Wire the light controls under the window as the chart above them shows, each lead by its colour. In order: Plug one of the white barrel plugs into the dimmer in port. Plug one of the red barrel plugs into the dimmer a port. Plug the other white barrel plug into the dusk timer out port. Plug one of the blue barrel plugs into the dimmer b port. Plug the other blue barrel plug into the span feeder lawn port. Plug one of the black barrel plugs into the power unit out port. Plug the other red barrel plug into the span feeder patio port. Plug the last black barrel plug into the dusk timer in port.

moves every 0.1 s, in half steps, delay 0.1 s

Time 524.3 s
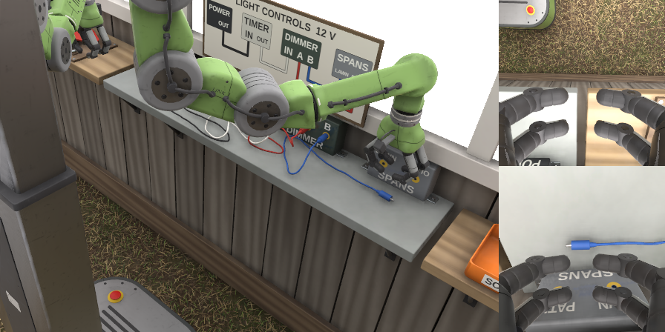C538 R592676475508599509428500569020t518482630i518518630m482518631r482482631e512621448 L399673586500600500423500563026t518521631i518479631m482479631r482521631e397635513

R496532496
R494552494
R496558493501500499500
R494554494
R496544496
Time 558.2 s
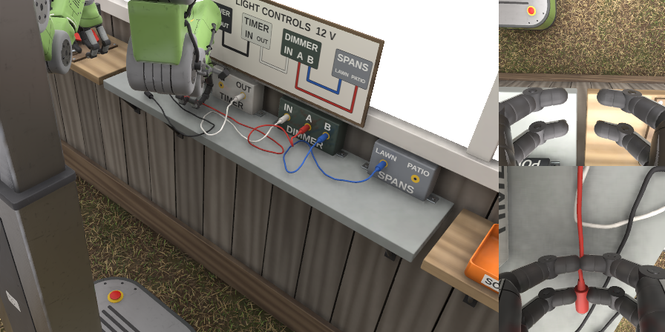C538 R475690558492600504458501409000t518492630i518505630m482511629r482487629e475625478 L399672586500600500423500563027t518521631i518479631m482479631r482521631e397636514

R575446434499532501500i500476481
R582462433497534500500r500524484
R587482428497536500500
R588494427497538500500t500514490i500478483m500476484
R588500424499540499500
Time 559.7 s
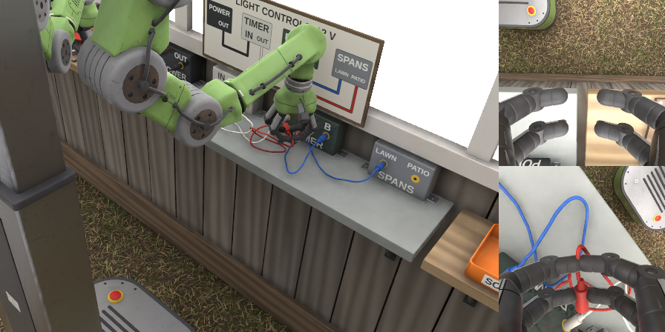C538 R536678505498600509402499480000t518494629i518504629m482511630r482487630e483628446 L399672586500600500423500563027t518521631i518479631m482479631r482521631e397636514

R585500424499540499500
R584498423499540499500
R585498424499540499500
R585500424499540499500
R585498424499540499500
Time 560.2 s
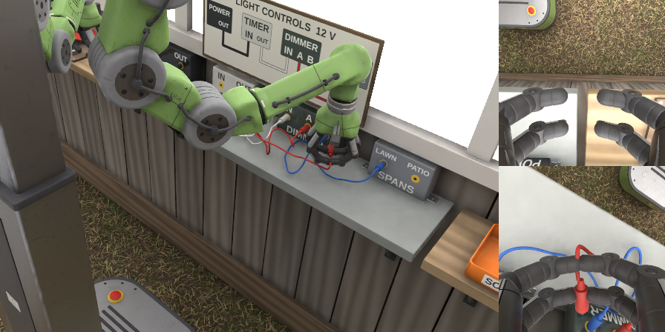C538 R560678483501600509402499519000t518494629i518504629m482511630r482487630e490628445 L399672586500600500423500563027t518521631i518479631m482479631r482521631e397636514

R585498424499540499500
R585502427499540499500e557484493 Le500502500
R585510427499540499500
R579520444499534499500
R573530475500526497500
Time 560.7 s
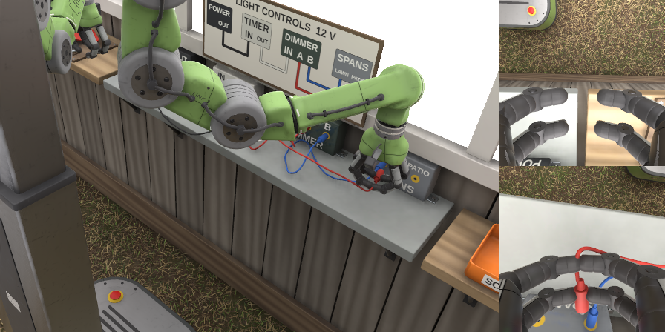C538 R582679464504600508415499553000t518494629i518504629m482511630r482487630e505625444 L399672586500600500423500563027t518521631i518479631m482479631r482521631e397636514

R558528506499516496500
R542514526
R525502529
hold
hold
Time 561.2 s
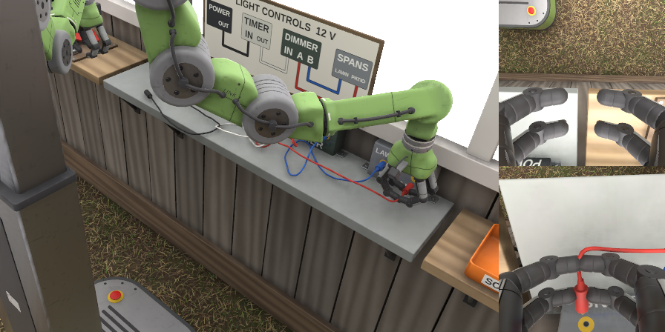C538 R597684464505600507423500563000t518494629i518504629m482511630r482487630e517622446 L399672586500600500423500563027t518521631i518479631m482479631r482521631e397636514

hold
hold
hold
R499498501
hold
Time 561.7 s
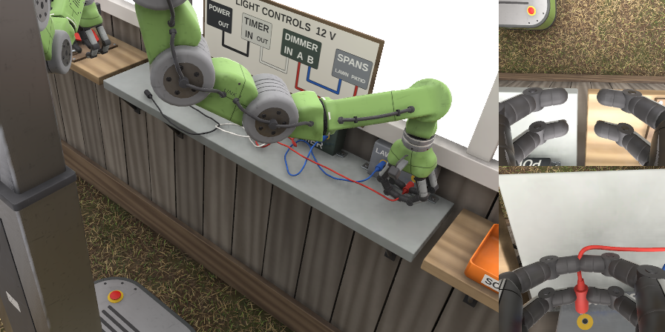C538 R597684465506600507423501563000t518494629i518504629m482511630r482487630e517623446 L399672586500600500423500563027t518521631i518479631m482479631r482521631e397636514

R497498500
hold
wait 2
R505500511500500503500e515506507
R512502522498502504500e528500515
R515500524e527492516
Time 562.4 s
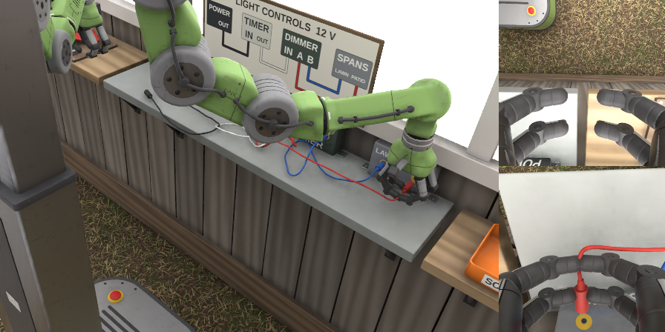C538 R597684466506600507422500563000t518494629i518504629m482511630r482487630e518623446 L399672586500600500423500563027t518521631i518479631m482479631r482521631e397636514

R514496517
R510496513500500500500
R510494513
R512494516
R515494519
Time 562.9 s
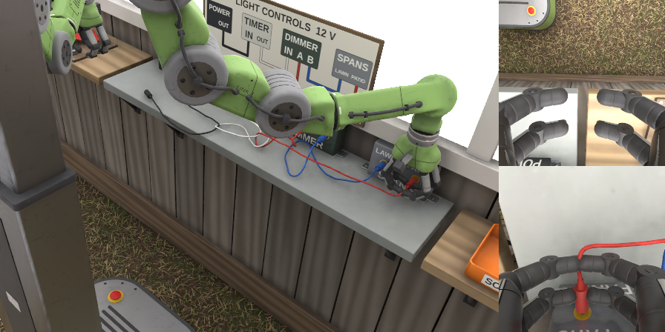C538 R600685470504600506423499564000t518494629i518504629m482511630r482487630e522621449 L399672585500600500423500563027t518521631i518479631m482479631r482521631e397637514

hold
hold
R504496504
R500496500
R497496497
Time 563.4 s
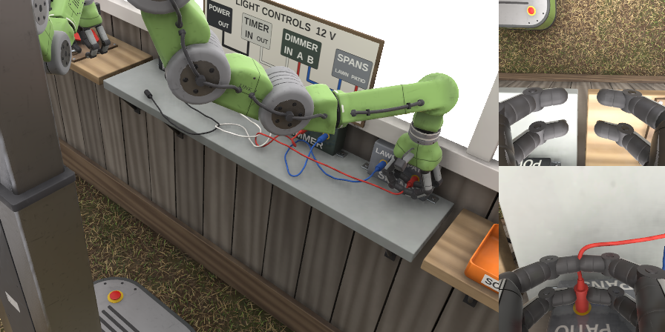C538 R601685471504600506423499564000t518494629i518504629m482511630r482487630e523621449 L399672585500600500423500563027t518521631i518479631m482479631r482521631e397637514

R496496496
hold
hold
Rr500525483
hold
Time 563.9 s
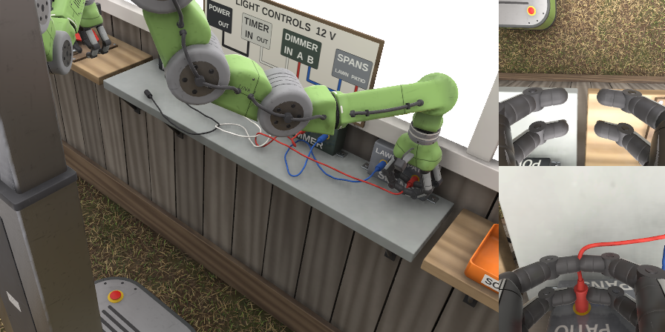C538 R600685471504600506423499564000t518494629i518504629m482511630r482487630e523621449 L399672586500600500423500563027t518521631i518479631m482479631r482521631e397637514

Rt500513490i500480484m500479485r500522485
Rt500502497i500494494m500490493r500511493
Rt500490501i500511500m500504499r500497499
Rt500485502i500517502m500510501r500492501
Rt500485502i500519502m500511501r500491501
Ri500516501m500509501
Rt500498500i500509501m500503501r500497501
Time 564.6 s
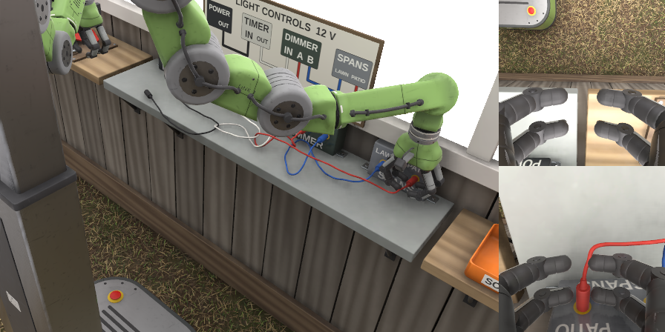C538 R600684471504600506423499564020t518481631i518517630m482518630r482481630e523621449 L399672586500600500423500563027t518521631i518479631m482479631r482521631e397637514

Ri500501500
Ri500497500m500499500r500501500
Ri500496500
hold
hold
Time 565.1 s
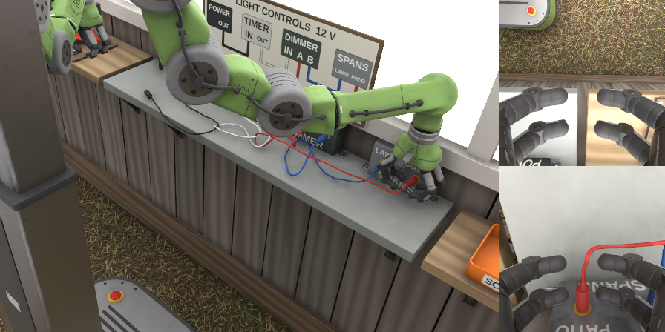C538 R600684471504600506423499564028t518478631i518522631m482522631r482479631e522621449 L399672586500600500423500563027t518521631i518479631m482479631r482521631e397637514

R494484497 L511500495501488499500
R489470491 L527502488501474499500
R475458477500502500500 L544506483503460500500
R457458461499506501500 L557508479504448499500
R436468453497514503500 L564508477504442496500
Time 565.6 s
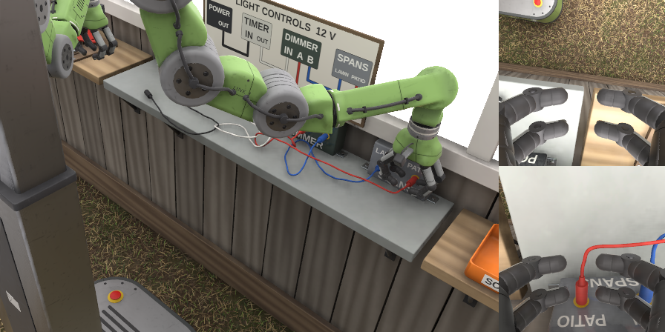C538 R598680469504600506423500564026t518479631i518521631m482521631r482479631e520621448 L404673584500600501413499550027t518521631i518479631m482479631r482521631e398639512

R420480451496520504500 L567508477504440496500
R412486451494522506500 L568510479503440497500
R412488451494524506500 L570510480504440499500
R418490454496522507500 L568510482504440499500
R426490457497520506500 L568508482504440499500
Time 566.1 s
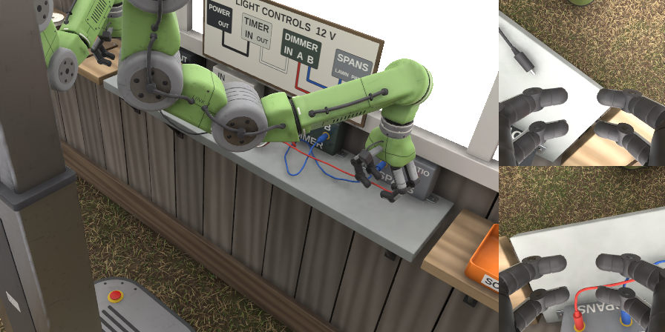C538 R579674456503600502435501576026t518479631i518521631m482521631r482479631e502626442 L422675578499600505400499499027t518521631i518479631m482479631r482521631e399643508

R443492466497516506500 L563506484504444499500
R458496476498512504500 L556506486504450499500
R478498488498506504500 L541506488501460499500
L528504492501472499500
L516500496501486499500
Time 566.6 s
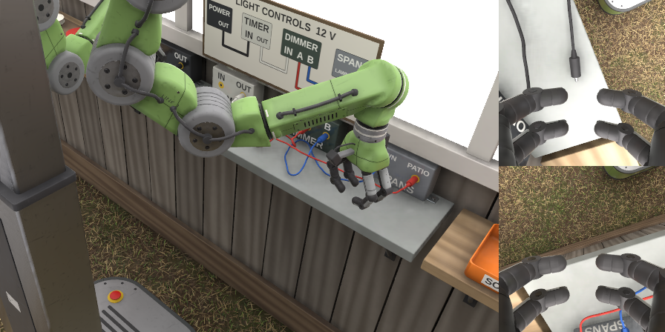C538 R566672449501600500445500583026t518479631i518521631m482521631r482479631e491627440 L437678575495600508411499454027t518521631i518479631m482479631r482521631e402644509

hold
hold
hold
hold
hold
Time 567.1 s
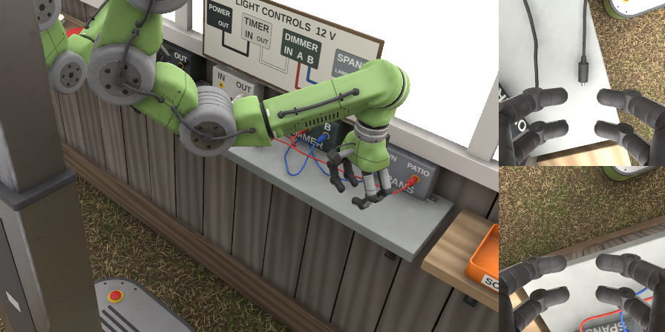C538 R566672449500600500445500584026t518479631i518521631m482521631r482479631e491627440 L439678574495600508414500449027t518521631i518479631m482479631r482521631e403644510

L504514490
L512530478499498499500
L518546464
L521554458
L516554465
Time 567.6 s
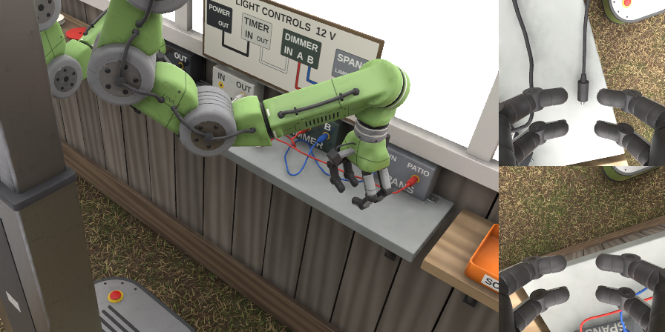C538 R566672449500600500445500584026t518479631i518521631m482521631r482479631e491627440 L442683570495600507414500448027t518521631i518479631m482479631r482521631e401645507

L510546476
L503536489
L499528496
L499516499
hold
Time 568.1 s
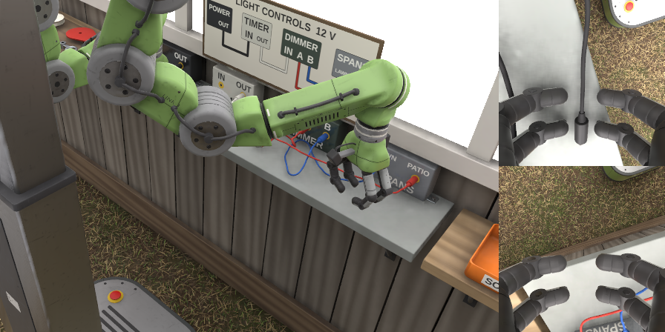C538 R566672449500600500445500583026t518479631i518521631m482521631r482479631e491627440 L444695565495600507414500448027t518521631i518479631m482479631r482521631e399646502

hold
L497502500
Lt500498500i500502500m500503500r500497500
Lt500496500i500505500m500505500r500495500
hold
Lt500497501i500504501m500505500r500495500
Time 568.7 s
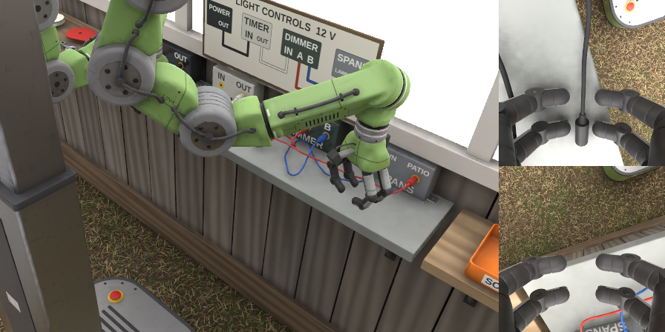C538 R566672449500600500445500583026t518479631i518521631m482521631r482479631e491627440 L444695565496600507414500448021t518518630i518482630m482482631r482518631e398646502

Lt500498501i500504501m500505500r500495500
Lt500498501i500504501m500505500r500495500
Lt500497500i500505500m500505500r500495500
Lt500496501i500505501m500500499r500500499
Lt500496500i500505500m500500499r500501499
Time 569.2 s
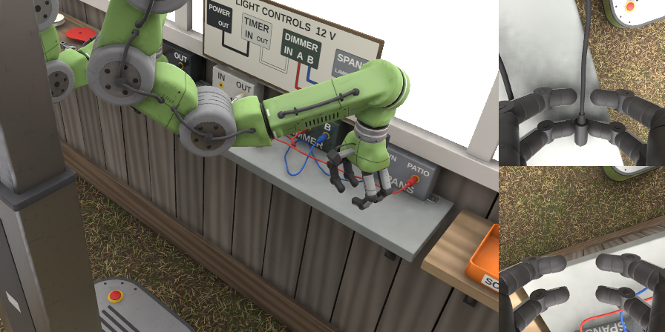C538 R566672449500600500445500584026t518479631i518521631m482521631r482479631e491627440 L444695565496600507414500448012t518515630i518487630m482486631r482513631e398646502

Lt500496500i500505500
Lt500496500i500505500
Li500504501
Lt500497500i500505500
Lt500496500i500505500
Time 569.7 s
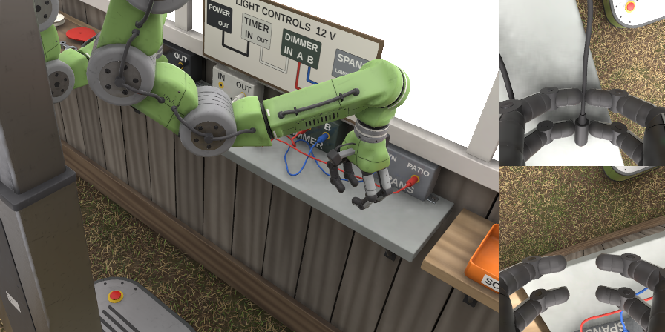C538 R566672449500600500445500583026t518479631i518521631m482521631r482479631e491627440 L445695565496600507414500448001t518510631i518493631m482486631r482515630e398646502

Li500505500
Lt500498498i500506497m500505498r500495498
Lt500491494i500515490m500515492r500485492
Lt500485489i500523482m500523485r500477485
L499498499t500484488i500524480m500524483r500476483
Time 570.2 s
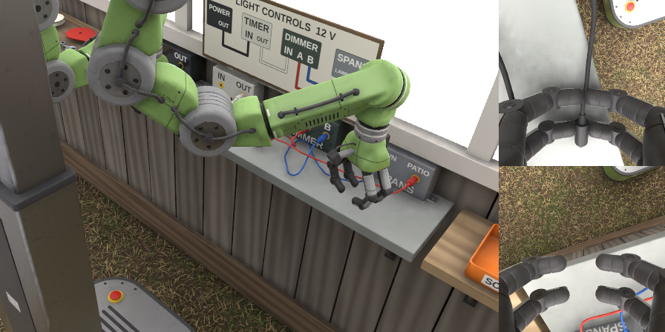C538 R566672449500600500445500583026t518479631i518521631m482521631r482479631e491627440 L444695565496600507414500448000t518509630i518495630m482488630r482513630e398646502

L500478497500504500500i500524481
L506452494500510500500
L520428489500524500500
L536420480500542500500t500485489r500476484
L550438474500556500500
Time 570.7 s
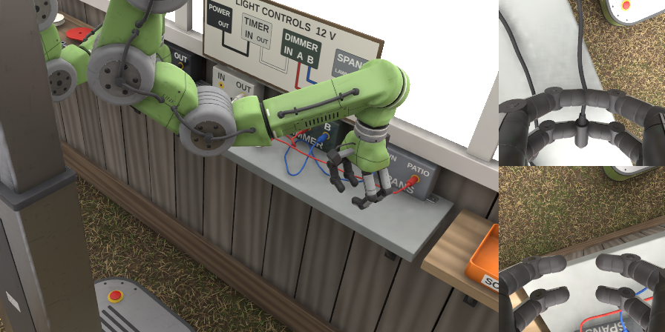C538 R566672449500600500445500584026t518479631i518521631m482521631r482479631e491627440 L447685564497600508409501459000t518507629i518497629m482488629r482513629e400646503

L556468472500562500500
L556488472499566501500
L554496473500566500500
L556498474499564499500
L557500476499564499500
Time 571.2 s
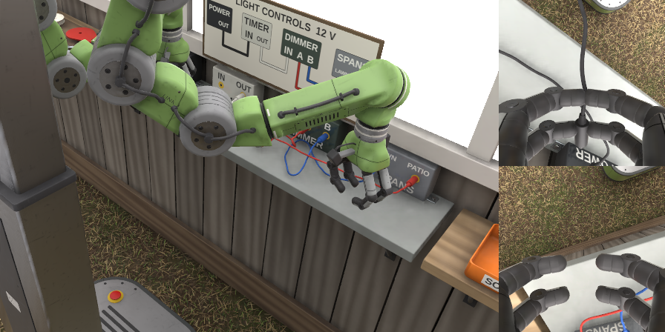C538 R566672449500600500445500583026t518479631i518521631m482521631r482479631e491627440 L460678557500600509400500508000t518507629i518497629m482488629r482512629e405644507

L556504477499566499500
L554512481501562499500
L552524500501546499500
L549532520500530497500
L539524532499514499500
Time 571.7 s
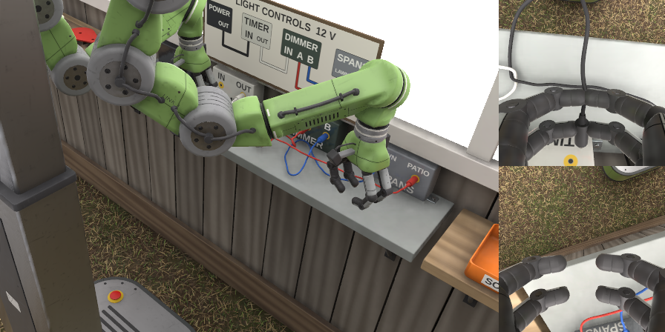C538 R566672449500600500445500583026t518479631i518521631m482521631r482479631e491627440 L477682553505600507420499560000t518507629i518497629m482488629r482512629e411644509

L529510533
L515498522
hold
hold
hold
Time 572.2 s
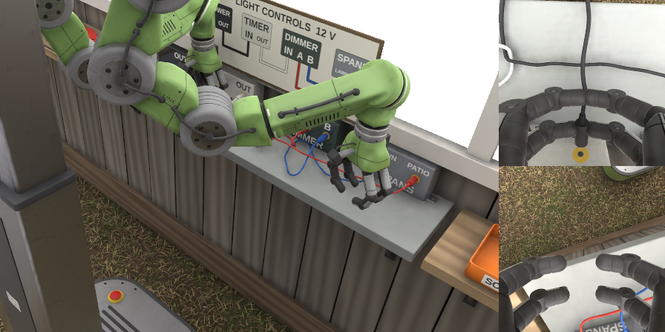C538 R566672449500600500445500583026t518479631i518521631m482521631r482479631e491627440 L482684559505600506422500563000t518507629i518497629m482488629r482512629e417642514

L497500500
hold
L503500506
L511502514
L514502520499500501500
